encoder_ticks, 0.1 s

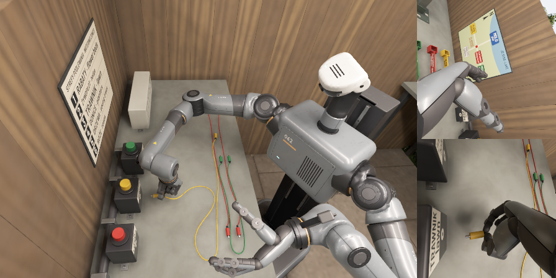R joints 52 65 -48 93 -101 102 14, 537 -247 54, 46 13 -88, -81 -36 -47, 0, tips 16 38 108, 24 52 109, 6 45 64, -14 43 56. L joints 37 63 -1 127 -125 60 -38, 547 96 414, 53 -85 8, -80 -46 39, 96, tips 17 13 122, 29 -106 123, 6 -107 125, -18 -107 121. Torso joints 584. Base. Camera 727 225 931, -43 -52 -73, -81 58 6
2644,2783,1500,3105,894,3205,2203,0,16,38,108,24,52,109,6,45,64,-14,43,56,2468,2762,2040,3498,623,2733,1619,96,17,13,122,29,-106,123,6,-107,125,-18,-107,121,584,0,0,2048

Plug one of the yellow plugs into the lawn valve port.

2642,2784,1500,3102,890,3198,2202,0,19,48,103,23,42,103,6,45,64,-13,43,56,2466,2763,2042,3498,624,2731,1618,96,17,13,122,29,-106,124,6,-107,125,-18,-107,121,584,0,0,2048
